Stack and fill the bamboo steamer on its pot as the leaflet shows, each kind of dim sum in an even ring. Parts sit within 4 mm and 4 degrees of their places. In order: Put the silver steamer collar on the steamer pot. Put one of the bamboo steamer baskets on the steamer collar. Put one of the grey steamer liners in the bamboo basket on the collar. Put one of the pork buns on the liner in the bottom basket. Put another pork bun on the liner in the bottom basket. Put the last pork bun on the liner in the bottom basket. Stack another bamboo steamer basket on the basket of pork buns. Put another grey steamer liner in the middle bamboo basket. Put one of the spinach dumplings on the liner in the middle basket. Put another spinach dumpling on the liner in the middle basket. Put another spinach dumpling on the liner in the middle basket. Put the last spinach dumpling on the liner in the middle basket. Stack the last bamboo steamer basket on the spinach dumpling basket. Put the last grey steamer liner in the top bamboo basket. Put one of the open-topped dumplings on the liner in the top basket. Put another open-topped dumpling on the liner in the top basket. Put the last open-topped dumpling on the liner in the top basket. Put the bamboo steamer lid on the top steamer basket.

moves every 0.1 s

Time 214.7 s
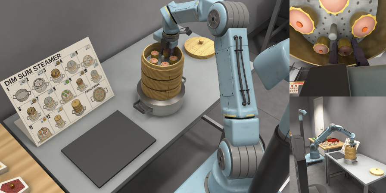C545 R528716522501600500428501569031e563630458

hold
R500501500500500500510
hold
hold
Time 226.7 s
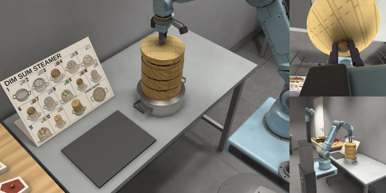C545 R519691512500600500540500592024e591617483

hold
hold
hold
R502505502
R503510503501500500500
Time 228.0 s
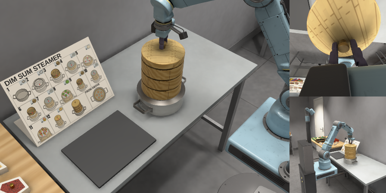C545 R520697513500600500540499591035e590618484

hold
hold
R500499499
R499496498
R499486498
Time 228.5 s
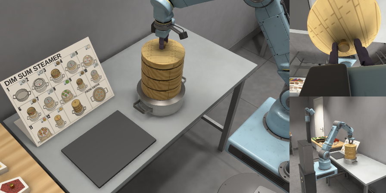C545 R520696512500600500540499591038e590618483

R501475499500500500534
R507465497
R514462493
R526466487
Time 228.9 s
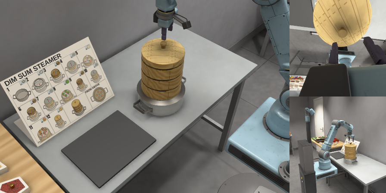C545 R523682511500600501541499591066e596614480

R537476482
R542485479
R541493479
R537503482
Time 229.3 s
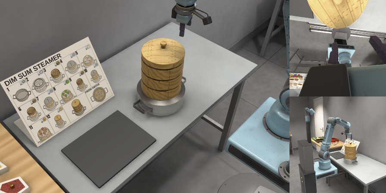C545 R540675503500600500541500591072e612605471

R528510486
R517509492
R509505496
R504502499
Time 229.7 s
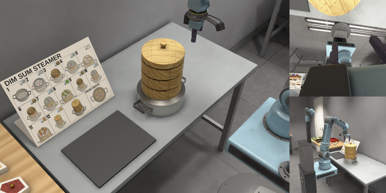C545 R549678499500600500541500591072e619603467

R501501499
hold
hold
hold
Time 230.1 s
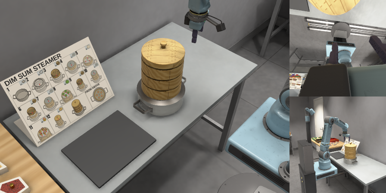C545 R549679498500600500541500591072e619603467

hold
hold
hold
hold
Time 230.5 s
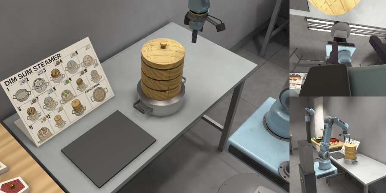C545 R549679498500600500541500591072e619603467

hold
hold
hold
hold
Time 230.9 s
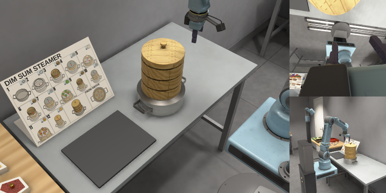C545 R549679498500600500541500591072e619603467

done
